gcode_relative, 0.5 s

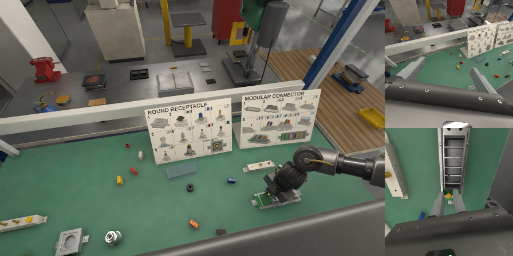R 286 -391 67, 0 -1 -100, -97 -23 0, 21. L 307 508 474, 77 -41 -49, -53 -84 -13, 110. Base. Head -11 52. Camera 124 -14 829, 61 -12 -79, -19 -98 0

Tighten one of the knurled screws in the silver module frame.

T1 G91 G1 X0.0 Y0.4 Z-0.3 A0.4 B0.4 C59.3 S20.5
